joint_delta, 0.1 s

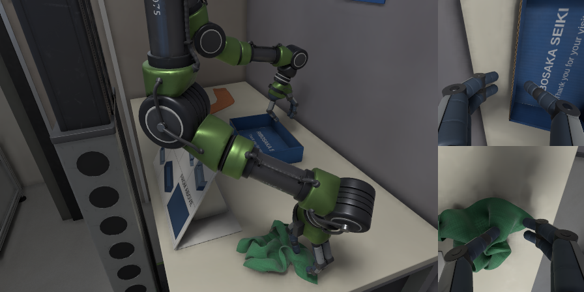R joints 35 -10 82 27 -102 41, 299 -313 42, 0 0 -100, 21 -98 0, 36, tips 0 -26 145, 12 27 146, -12 27 146. L joints 3 18 62 -3 -107 -8, 538 247 106, 21 -3 -98, -97 8 -21, 40, tips 0 29 145, 12 -28 146, -12 -28 147. Torso joints 842. Base. Camera 0 -667 625, 23 81 -53, 95 -30 -4

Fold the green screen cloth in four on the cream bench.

R504515450495530481499t500499500i500500501m500499500 L500500500500500500501t500500500i500500500m500500500 B500500500
